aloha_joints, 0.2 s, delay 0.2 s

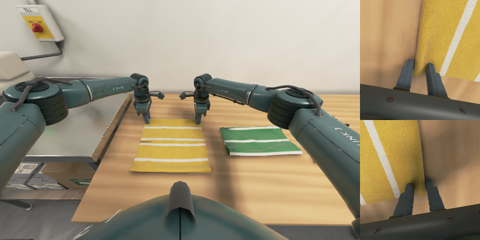R joints 84 12 -96 53 -89 81 -49, 588 -93 833, -1 1 -100, 100 -1 -1, 24. L joints 89 21 -106 57 -81 77 -56, 591 170 833, -2 0 -100, -100 0 2, 24. Torso joints 346. Base. Head 0 43. Camera 111 0 1279, 73 0 -68, 0 -100 0
[1.554, 0.362, -1.850, 0.987, -1.407, 1.345, -0.970, 0.22, 1.472, 0.211, -1.678, 0.924, -1.554, 1.416, -0.848, 0.21, 0.346, 0.000, 0.000, 0.000, 0.001, 0.752]

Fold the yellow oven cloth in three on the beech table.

[1.552, 0.375, -1.853, 1.012, -1.413, 1.336, -0.958, 0.16, 1.469, 0.222, -1.680, 0.948, -1.558, 1.410, -0.833, 0.16, 0.345, 0.000, 0.000, 0.000, 0.002, 0.752]
